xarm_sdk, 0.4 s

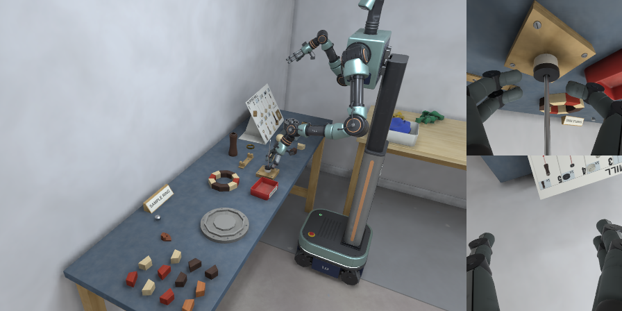R 532 -277 455, 71 4 -70, 11 98 17, 126, tips 0 -75 146, 12 74 147, -12 74 147. L 380 442 65, 41 29 -86, -53 85 3, 51, tips 0 34 131, 12 -33 134, -12 -34 133. Base. Camera -167 1926 1028, 40 -77 -50, -88 -47 2
right.set_servo_cartesian([532.1, -276.9, 455.2, 166.2, 44.0, 163.9])
right.set_gripper_position(850)
right.move_thumb(0.0, -74.9, 145.6)
right.move_index(11.5, 73.7, 146.7)
right.move_middle(-11.5, 73.6, 146.7)
left.set_servo_cartesian([379.8, 441.6, 64.5, 178.1, 30.3, -148.8])
left.set_gripper_position(342)
left.move_thumb(0.0, 34.2, 131.4)
left.move_index(11.5, -33.5, 133.5)
left.move_middle(-11.5, -33.7, 133.2)
base.move(0.0, 0.0, 0.0)

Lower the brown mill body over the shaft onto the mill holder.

right.set_servo_cartesian([530.9, -276.9, 455.6, 166.3, 44.1, 164.0])
left.set_servo_cartesian([399.1, 380.3, 98.8, 177.9, 30.4, -149.2])
left.set_gripper_position(356)
left.move_thumb(0.0, 35.4, 132.5)
left.move_index(11.5, -34.4, 133.9)
left.move_middle(-11.5, -34.8, 134.6)
base.move(0.0, 0.2, 0.0)
